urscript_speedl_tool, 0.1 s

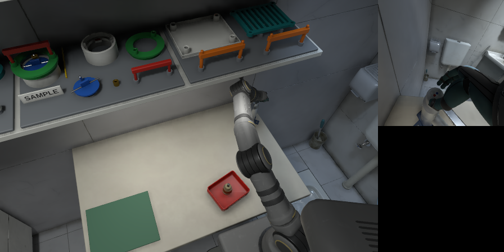R 304 890 786, 0 87 50, 100 2 -4, 35, tips 12 15 105, 18 62 105, 4 63 105. Base. Camera 1053, 1 81 58, 100 -1 0

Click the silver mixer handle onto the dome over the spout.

speedl(in_tool([0.008, -0.006, -0.008, -0.02, -0.10, 0.03]), a=5)
rq_move(207)
set_thumb([0.000, 0.027, 0.000])
set_index([0.000, -0.037, 0.000])
set_middle([0.000, -0.045, 0.000])
set_base([0.000, 0.000, 0.00])
